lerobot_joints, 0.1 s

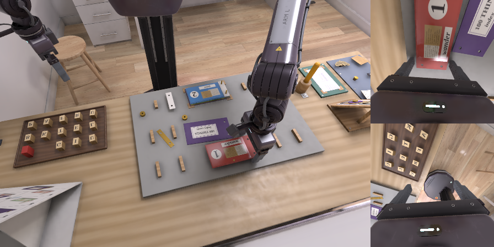R joints 149 66 -141 134 -80 19 -161, 350 -284 183, 0 0 -100, -76 -65 0, 110. L joints 97 38 -120 66 -68 15 42, 582 325 37, 0 0 -100, -98 -22 0, 91. Torso joints 697. Base. Camera 871 122 629, -54 0 -84, 3 100 -2
{"right_j1.pos": 149.4, "right_j2.pos": 66.2, "right_j3.pos": -140.5, "right_j4.pos": 133.6, "right_j5.pos": -80.3, "right_j6.pos": 19.0, "right_j7.pos": -161.2, "right_grip.pos": 100, "left_j1.pos": 96.8, "left_j2.pos": 38.5, "left_j3.pos": -119.6, "left_j4.pos": 66.3, "left_j5.pos": -68.5, "left_j6.pos": 14.9, "left_j7.pos": 41.7, "left_grip.pos": 83, "t1.pos": 697.2, "forward.pos": 0.0, "left.pos": 0.0, "turn_left.pos": 0.0}

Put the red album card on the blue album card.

{"right_j1.pos": 149.4, "right_j2.pos": 66.2, "right_j3.pos": -140.5, "right_j4.pos": 133.6, "right_j5.pos": -80.3, "right_j6.pos": 19.0, "right_j7.pos": -161.2, "right_grip.pos": 100, "left_j1.pos": 96.8, "left_j2.pos": 38.5, "left_j3.pos": -119.6, "left_j4.pos": 66.4, "left_j5.pos": -68.4, "left_j6.pos": 14.8, "left_j7.pos": 41.7, "left_grip.pos": 70, "t1.pos": 697.2, "forward.pos": -0.1, "left.pos": 0.1, "turn_left.pos": 0.0}
